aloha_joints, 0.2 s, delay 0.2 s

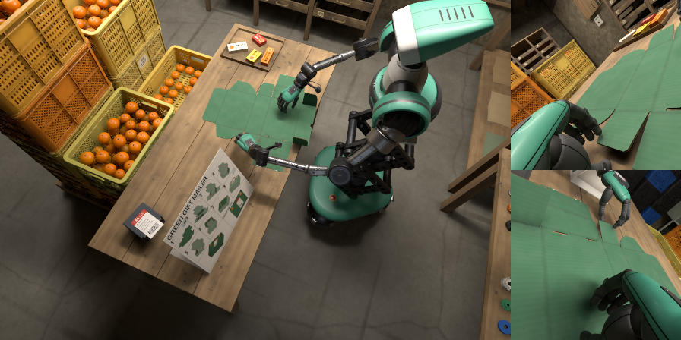R joints 28 34 -46 105 42 -60 -3, 452 -52 26, 1 0 -100, 66 75 0, 37, tips 15 21 125, 21 73 125, 4 73 125, -12 73 122, -28 75 109. L joints 32 28 -20 65 83 -47 -63, 613 211 24, 26 -26 -93, -65 66 -37, 35, tips 15 -23 124, 21 -72 125, 4 -72 126, -13 -73 122, -28 -75 109. Torso joints 289. Base. Camera 380 1030 1409, 10 -45 -89, -97 -24 1
[0.563, 0.495, -0.353, 1.139, 1.453, -0.828, -1.096, 0.36, 0.015, -0.023, 0.124, 0.021, -0.072, 0.125, 0.004, -0.072, 0.126, -0.013, -0.073, 0.122, -0.028, -0.075, 0.109, 0.492, 0.588, -0.799, 1.834, 0.729, -1.040, -0.050, 0.38, 0.015, 0.021, 0.125, 0.021, 0.073, 0.125, 0.004, 0.073, 0.125, -0.012, 0.073, 0.122, -0.028, 0.075, 0.109, 0.289, 0.000, 0.000, 0.000]

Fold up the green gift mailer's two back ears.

[0.564, 0.487, -0.352, 1.123, 1.459, -0.826, -1.113, 0.43, 0.015, -0.016, 0.125, 0.021, -0.072, 0.125, 0.004, -0.072, 0.126, -0.013, -0.073, 0.122, -0.027, -0.074, 0.109, 0.480, 0.582, -0.807, 1.805, 0.721, -1.010, -0.063, 0.38, 0.015, 0.021, 0.125, 0.021, 0.073, 0.125, 0.004, 0.073, 0.125, -0.012, 0.073, 0.121, -0.027, 0.074, 0.109, 0.289, 0.000, 0.000, 0.000]
